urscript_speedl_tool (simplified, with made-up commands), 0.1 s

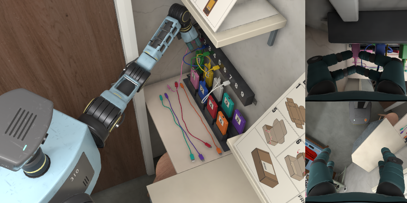R -134 675 120, 0 100 0, 49 0 87, 112, tips 19 -66 131, 19 66 131, -19 66 131, -19 -66 131. L 125 954 1024, 30 94 18, 35 7 -93, 9, tips 19 11 107, 19 -14 109, -19 -5 107, -19 5 107. Base. Camera 1240, -5 80 60, 100 6 0

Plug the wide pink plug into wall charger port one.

right: speedl(in_tool([-0.009, 0.012, 0.001, 0.00, 0.00, 0.00]), a=5)
right: rq_move(0)
right: set_thumb([0.000, 0.000, 0.000])
right: set_index([0.000, 0.000, 0.000])
right: set_middle([0.000, 0.000, 0.000])
right: set_ring([0.000, 0.000, 0.000])
left: speedl(in_tool([0.004, -0.005, 0.008, -0.02, -0.09, 0.00]), a=5)
left: rq_move(255)
left: set_thumb([0.000, 0.060, 0.036])
left: set_index([0.000, -0.082, 0.068])
left: set_middle([0.000, -0.090, 0.060])
left: set_ring([0.000, 0.091, 0.065])
set_base([0.000, 0.000, 0.00])
